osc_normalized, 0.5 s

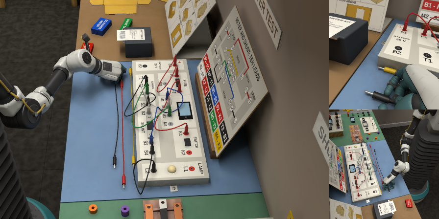R 507 -395 -4, 48 15 -87, 34 -94 3, 7, tips 18 32 105, 18 64 108, 6 44 75, -10 40 66, -21 39 59. Base. Camera -770 -922 1131, 70 17 -69, 27 -96 3

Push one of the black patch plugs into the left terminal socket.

[0.000, 0.000, 0.000, 0.000, 0.000, 0.000, 0.94, 0.000, 0.028, -0.002, 0.004, -0.033, -0.001, 0.000, 0.000, 0.000, 0.000, 0.000, 0.000, 0.000, 0.000, 0.000, 0.000, 0.000, 0.000]
